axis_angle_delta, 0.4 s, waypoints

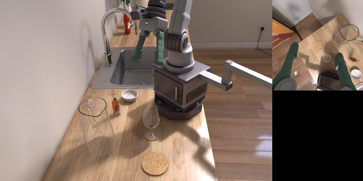R 273 109 390, 47 23 -85, -3 -96 -28, 100. Camera 671 588 718, -48 -66 -58, -78 62 -6

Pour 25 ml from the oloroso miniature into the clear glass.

position: 1.9 1.3 -5.0; rotation: 0.58 0.46 -0.68 37.3
